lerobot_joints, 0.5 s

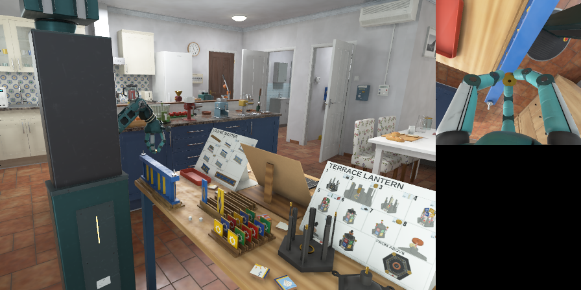R joints 72 10 113 -16 -85 -159, 171 -387 222, 0 -1 -100, 12 99 -1, 21, tips 0 -17 152, 17 10 152, -17 10 152. Torso joints 837. Base. Camera -1031 190 589, 74 -62 -25, -64 -77 2
{"j1.pos": 72.3, "j2.pos": 9.6, "j3.pos": 113.1, "j4.pos": -15.9, "j5.pos": -85.3, "j6.pos": -159.4, "grip.pos": 14, "thumb_x.pos": 0.0, "thumb_y.pos": -16.9, "thumb_z.pos": 152.5, "index_x.pos": 16.9, "index_y.pos": 9.7, "index_z.pos": 152.1, "middle_x.pos": -16.9, "middle_y.pos": 9.7, "middle_z.pos": 151.9, "t1.pos": 836.7, "forward.pos": 0.0, "left.pos": 0.0, "turn_left.pos": 0.0}

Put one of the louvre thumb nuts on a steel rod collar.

{"j1.pos": 61.8, "j2.pos": 14.2, "j3.pos": 106.5, "j4.pos": -12.5, "j5.pos": -81.7, "j6.pos": -163.1, "grip.pos": 4, "thumb_x.pos": 0.0, "thumb_y.pos": -8.1, "thumb_z.pos": 148.8, "index_x.pos": 5.7, "index_y.pos": 3.2, "index_z.pos": 146.6, "middle_x.pos": -6.5, "middle_y.pos": 4.1, "middle_z.pos": 147.2, "t1.pos": 836.7, "forward.pos": -0.1, "left.pos": 0.0, "turn_left.pos": 0.0}
